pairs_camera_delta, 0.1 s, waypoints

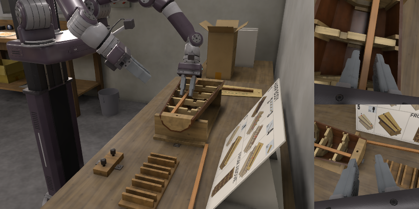R -37 -87 793, 74 59 34, 11 38 -92, 30. L 120 -46 1089, -16 98 -10, -93 -12 33, 26. Base. Camera 516, -2 -92 -40

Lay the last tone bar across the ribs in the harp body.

R: position x=+0 y=-1 z=+1 rotation rx=+0.1 ry=+0.3 rz=+0.7 | L: position x=+0 y=-9 z=-4 rotation rx=-0.1 ry=+0.0 rz=-0.2 | base forward=+0 left=+0 turn_left=+0.0
